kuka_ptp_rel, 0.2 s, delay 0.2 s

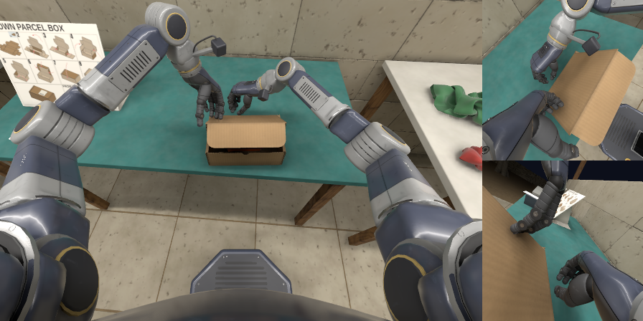R joints 13 68 -67 44 98 -56 -44, 640 17 854, -5 26 -96, 48 85 21, 9, tips 15 35 124, 21 59 125, 4 60 125, -13 61 122, -27 63 109. L joints 25 80 -67 72 83 -99 23, 504 89 955, -55 3 -84, -75 43 51, 81, tips 15 1 125, 21 -95 125, 4 -97 125, -13 -95 122, -27 -92 108. Torso joints 520. Base. Head 0 58. Camera 104 -1 1367, 53 0 -85, 0 -100 0

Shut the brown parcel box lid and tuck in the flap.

R: PTP_REL {A1 -0.09, A2 -0.17, A3 0.04, A4 -0.21, A5 0.01, A6 0.10, A7 -0.26}
R: GRIP(12.4)
L: PTP_REL {A1 0.47, A2 0.38, A3 -1.45, A4 2.84, A5 -1.49, A6 0.71, A7 9.89}
L: GRIP(62.3)
L: SET_thumb({thumb_x 1.0, thumb_y -13.1, thumb_z 0.0})
L: SET_index({index_x 0.0, index_y 6.5, index_z 0.5})
L: SET_middle({middle_x 0.2, middle_y 4.2, middle_z -0.1})
SET_torso({t1 1.9})
